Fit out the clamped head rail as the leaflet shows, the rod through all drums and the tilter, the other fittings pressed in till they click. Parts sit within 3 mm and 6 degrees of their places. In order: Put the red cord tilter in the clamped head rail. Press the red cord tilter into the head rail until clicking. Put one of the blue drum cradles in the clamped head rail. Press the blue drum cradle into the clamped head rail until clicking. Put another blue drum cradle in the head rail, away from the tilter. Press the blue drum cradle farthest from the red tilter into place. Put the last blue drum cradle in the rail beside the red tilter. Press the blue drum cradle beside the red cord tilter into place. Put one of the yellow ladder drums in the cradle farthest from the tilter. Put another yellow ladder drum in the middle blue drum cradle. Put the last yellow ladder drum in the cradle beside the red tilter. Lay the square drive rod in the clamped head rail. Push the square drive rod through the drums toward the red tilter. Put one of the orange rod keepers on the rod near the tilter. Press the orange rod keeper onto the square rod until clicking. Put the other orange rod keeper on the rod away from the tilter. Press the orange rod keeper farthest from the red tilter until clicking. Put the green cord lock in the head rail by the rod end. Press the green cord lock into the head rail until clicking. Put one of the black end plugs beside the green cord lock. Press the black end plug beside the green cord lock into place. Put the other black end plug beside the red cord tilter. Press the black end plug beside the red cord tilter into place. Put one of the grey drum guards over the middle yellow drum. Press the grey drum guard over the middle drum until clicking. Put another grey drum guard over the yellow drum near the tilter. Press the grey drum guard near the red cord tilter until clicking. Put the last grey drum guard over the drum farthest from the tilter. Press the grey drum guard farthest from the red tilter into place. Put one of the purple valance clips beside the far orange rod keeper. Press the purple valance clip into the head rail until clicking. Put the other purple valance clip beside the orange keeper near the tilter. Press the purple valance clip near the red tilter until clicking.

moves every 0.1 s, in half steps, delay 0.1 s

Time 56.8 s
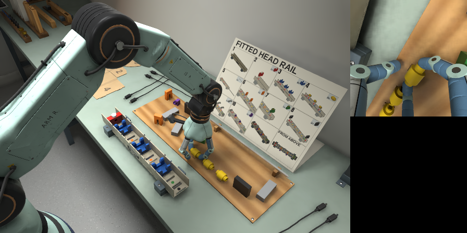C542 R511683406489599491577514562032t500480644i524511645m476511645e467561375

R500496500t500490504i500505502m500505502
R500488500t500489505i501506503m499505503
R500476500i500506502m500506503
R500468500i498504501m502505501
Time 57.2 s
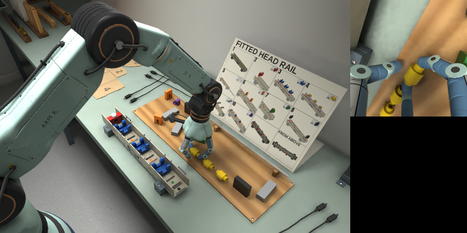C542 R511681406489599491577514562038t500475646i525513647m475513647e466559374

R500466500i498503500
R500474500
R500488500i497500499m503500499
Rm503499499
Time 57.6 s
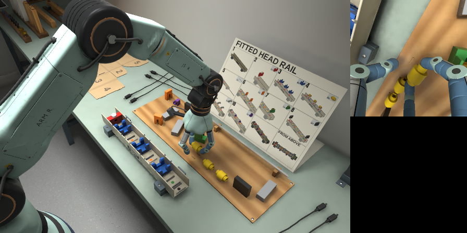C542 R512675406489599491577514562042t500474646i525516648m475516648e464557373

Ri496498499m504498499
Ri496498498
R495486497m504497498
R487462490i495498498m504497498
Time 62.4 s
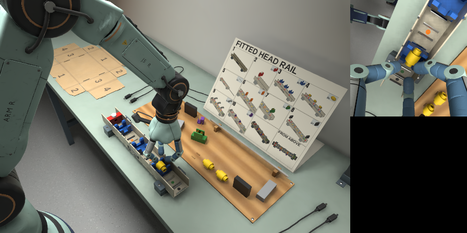C542 R489665388487599490577516562021t500478643i515508641m486508641e448539362

R603502518
R601514518500498497500
R591532516500498497500
R569548511
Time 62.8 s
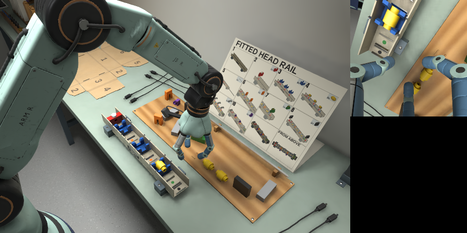C542 R513665392488599490576515563050t500467647i528516646m472516646e463551366

R539556507
R517546504500498497500
R504520502
R500504500502500499500
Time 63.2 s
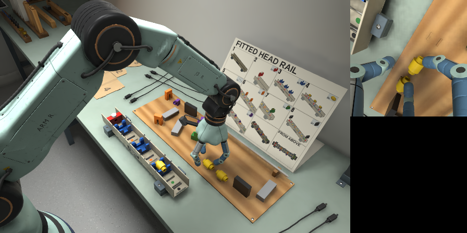C542 R521675394488599490576515563050t500467647i529516646m472516646e469558368

hold
hold
R499512498502502499500
R500524497
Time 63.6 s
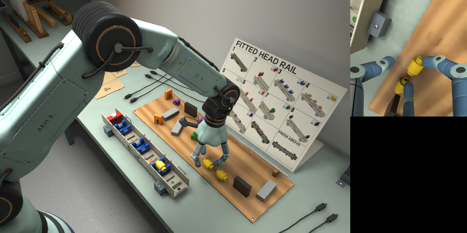C542 R521675394489599491576514563050t500467647i529516646m472516646e469558368

R500528497
R500526500
R500520500
R500512500
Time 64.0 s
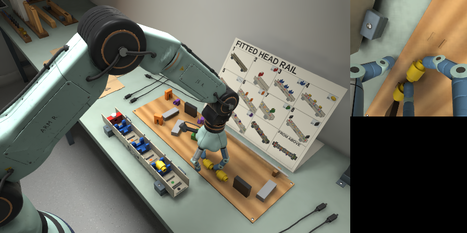C542 R521681393489599492577514563050t500467647i529516646m472516646e471561369

R500506500
hold
hold
Rt500505500i496498500m504498500
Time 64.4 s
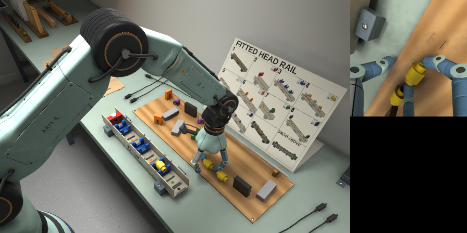C542 R521683393489599492577514563050t500467647i529516646m472516646e471561369

hold
Rt500505500m504498500
Rt500501500i499500500m501499500
Rt500504498i495497498m506497498
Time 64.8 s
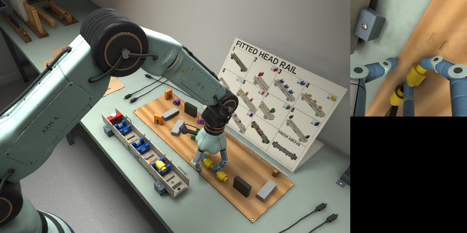C542 R521683393489599492577514563042t500472647i526515646m475515647e471561369

Rt500509497i489494496m511493496
Rt500513495i484491493m517491493
hold
Rt500493503i499503501m500504501
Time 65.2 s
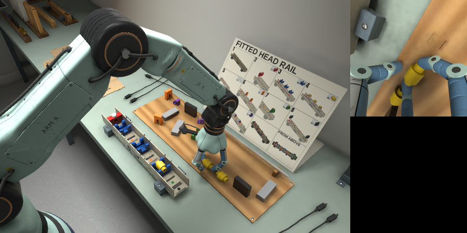C542 R521683393489599492577514563030t500482643i524510645m477509645e471561369

R500498500i500504503m499505502
R500492500i499505502m499506502
R500482500i498503501m501504501
R500472500i497502500m502503500
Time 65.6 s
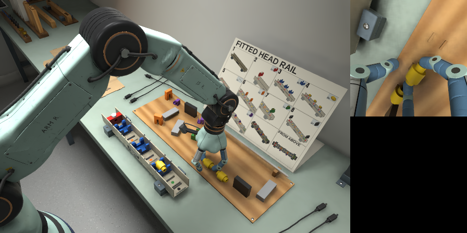C542 R521681393489599492577514563040t500474647i525514647m475514647e471561369

R500466500
R499468498i497500499m503500499
R500480500i496499499
Rm504498499
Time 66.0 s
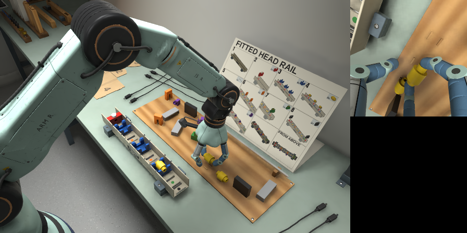C542 R521675393489599492577513563041t500473647i525515648m475516648e469557368

R500500500i496499499
Ri496498498m504498498
Rm505498498
Ri495498498m505498498
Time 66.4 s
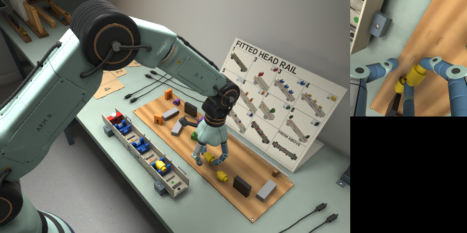C542 R521674393489599492577514563040t500473647i524514647m475515647e468557367

hold
hold
R491476502m506498498
R475456508i494498498
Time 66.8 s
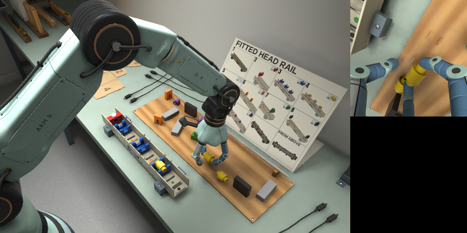C542 R520672394489599492577514563039t500473647i524514647m476514647e467556367

R444456517
R414470525m506499499
R399484529498502501500
R389494532i493499498m507499499
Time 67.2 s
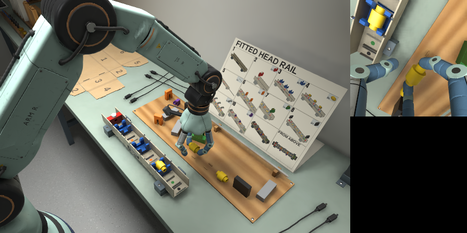C542 R503665398489599491577514562039t500473647i524513647m476513647e456546367

R389500532498500504500
R389500532
R392500532m507499498
R398502530
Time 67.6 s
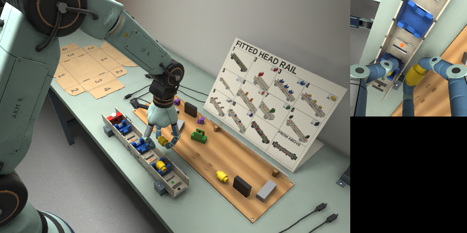C542 R482665404488599490577515562039t500473647i524513647m476513647e447541368

R417508525i492499498
R439514517500500503500m508499498
R469510510
hold
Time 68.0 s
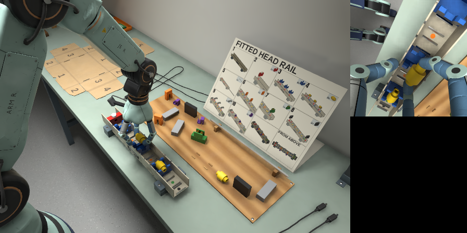C542 R465667409488599490577516562038t500473647i524513647m476513647e440539370

Ri492499498m508500497
hold
Ri491499498
hold
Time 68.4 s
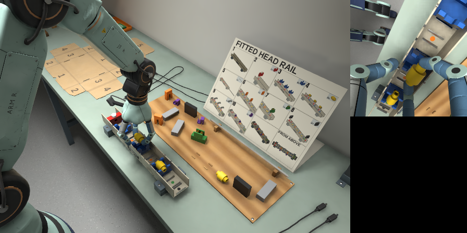C542 R465667409487599490577516562038t500473647i524513647m476513646e439539371

hold
R500508500m508499498
R500516500498502501500m509499498
R500520500i491499497
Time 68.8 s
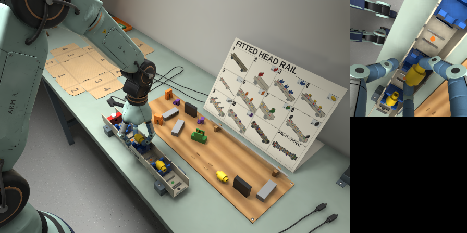C542 R465669409487599490577516562038t500473647i524513647m476513646e440539371

R500522500
R500524500i490499497
R500524500
R500520500m510499497
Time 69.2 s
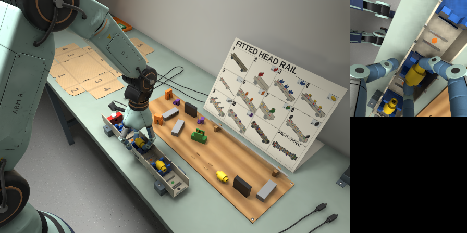C542 R465674409487599489577517561038t500473647i523513647m476514647e442542374

R500514500
R500508500
hold
Ri491500498
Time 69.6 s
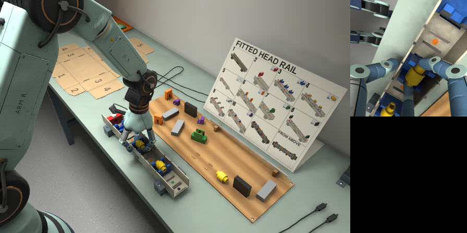C542 R465676409487599490577517561038t500473647i523513646m476513647e443543375

Rm511499497
Rt500494500i496503498m506502497
Rt500489500i502507499m500506498
Ri504508499m498506498
Ri505508500m497507499
Ri506507501m497506500
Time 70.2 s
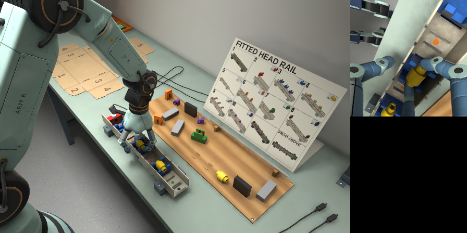C542 R465676409487599490577517561048t500464647i525516645m474516645e443543375

Ri505505501m497504500
Ri504503500m497502500
Ri503500501m496499501
Ri503500501m497497501
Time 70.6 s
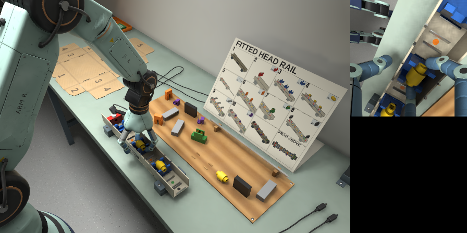C542 R465676409487599490577517561058t500463647i530521646m471522645e443544375

Ri503499501
hold
R500496500t500504500i497497500m503497501
R500476500i496497500
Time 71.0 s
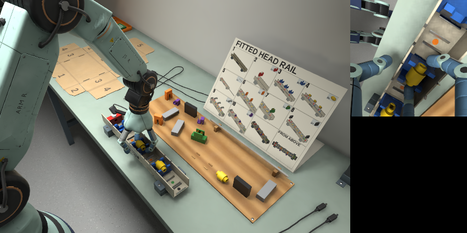C542 R465676409487599490577517561060t500463647i534520647m468519646e443544375

R506456498502502499500i496497500m503498500
R529452489500508497500t500503499i496497499m504498499
R559460477501518494500t500509498i490494497m511494497
R585478471502528490500t500501500i499499500m501500500
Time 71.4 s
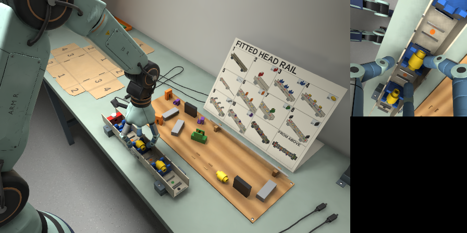C542 R469668408488599491580515558050t500467646i529517646m472516646e441540371

R601492466504538489500t500498501m498501501
R609498462503546487500
R612500462504550486500
R610500464507552484500
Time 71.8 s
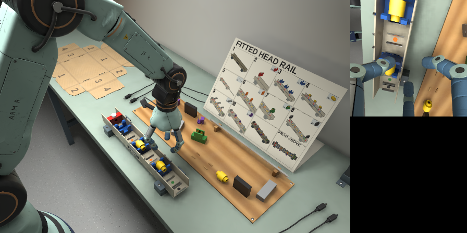C542 R495666399495600497596506526049t500467647i528516646m472516647e449541365

R609502462509554485500
R610502461510554487500
R610504461511552488500
R603512464510544490500
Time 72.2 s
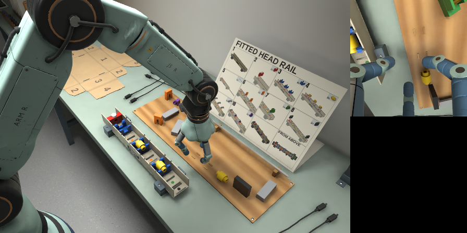C542 R517666392503600504600497491049t500467647i528516646m472516647e456544362

R591524469508538491500
R566540479506528495500
R537550488505518496500
R516534494
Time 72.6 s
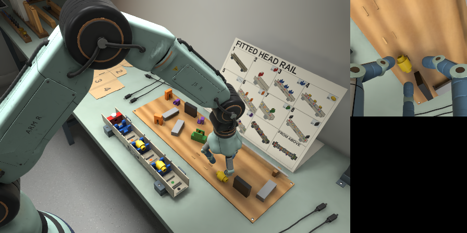C542 R535672386509599508594494465049t500467647i528516646m472516647e467551359

R504512499500502497500
hold
hold
R497512500502500499500
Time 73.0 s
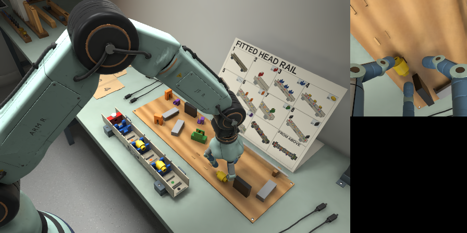C542 R536675386511599508593493463049t500467647i528516646m472516647e469554360

R497526497
R497530497
R499526498
R500518500
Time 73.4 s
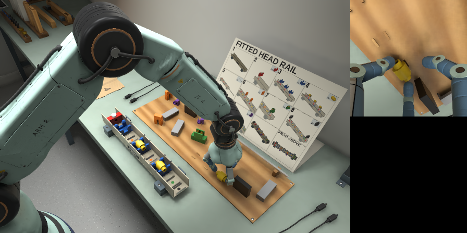C542 R535681385511599509593493463049t500467647i528516646m472516647e472556360

R500512500
hold
R500502500
hold
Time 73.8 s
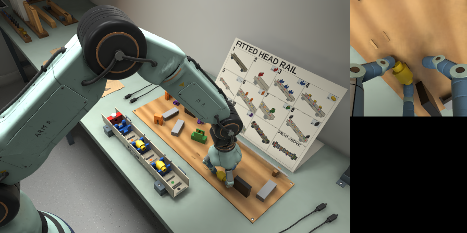C542 R535683385511599509593493463049t500467647i528516646m472516647e472557361

hold
Rt500505500i496498500m505497500
hold
Rt500505500i496498500
Rt500503499i497498499m504497498
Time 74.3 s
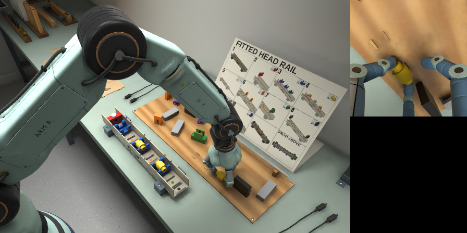C542 R535683385511599509593493463044t500470647i526515647m474515647e472557361

Rt500508497i492495497m510493496
Rt500513495i487492494m516489493
R500498500t500513495i487493494m515489493
R500496500t500514495i490494496m515486493
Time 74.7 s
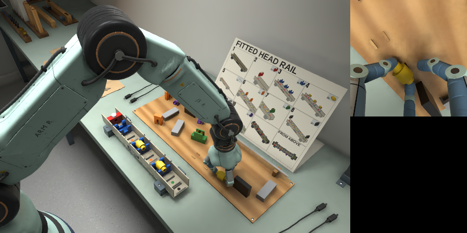C542 R535683385511599509593493463035t500472646i518510644m478516646e472557361

R500488500t500513496i496498499m511484494
R500478500t500509498i502501502m505487497
R500470500t500504499i509505504m498491499
R500466500t500503499i510506504m498492499
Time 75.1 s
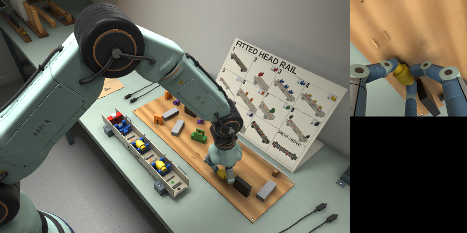C542 R535680385511599509593493463026t500474646i510506641m482516646e471555360

R500472500m499493499
Ri504502502
R500496500
hold
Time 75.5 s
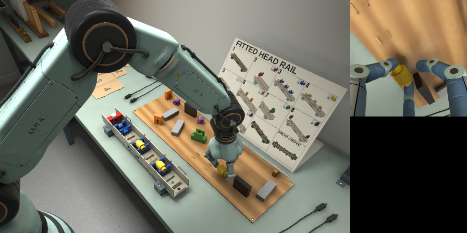C542 R535675385511599509593493463036t500473647i519511645m476514647e469553359

hold
R491478505
R479456512
R452454530
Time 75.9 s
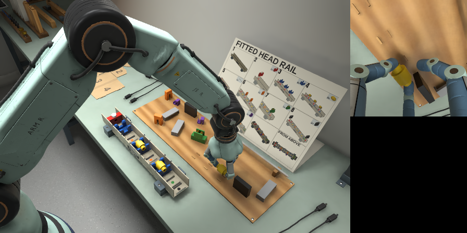C542 R534671386511599509593493463036t500473647i520511645m476514647e465549359

R422468547
R407484556
R402494560500500500500
R400498562
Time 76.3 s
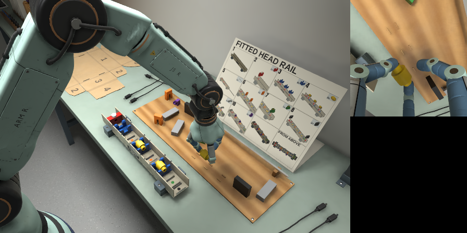C542 R519665395512599509593492463036t500473646i520511645m476514647e456543361

R399500560502498499500
R399500560
R399500560
R400500562
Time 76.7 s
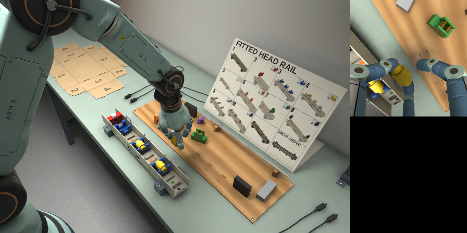C542 R494665410513599509593491464036t500473646i520511645m476514647e442538366

R402500560
R400500562500500500500
R398500561
R401502559
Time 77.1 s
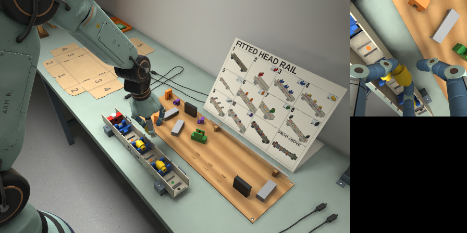C542 R475665421513599509593491464036t500473646i520511645m476514647e436537369

R407504556503500500500
R426508546
R447512533
R473508517
